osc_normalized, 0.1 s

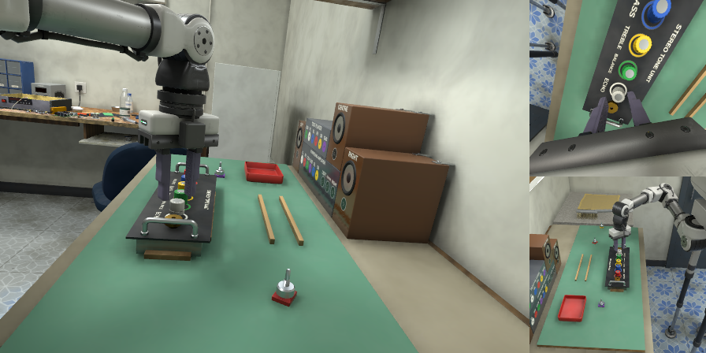R 598 -113 94, -1 0 -100, 89 45 -1, 35. Base. Camera 579 -616 272, 29 92 -27, 95 -27 12

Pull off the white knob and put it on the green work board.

[0.000, 0.000, -0.013, 0.000, 0.000, 0.000, 0.36, 0.000, 0.000, 0.000]
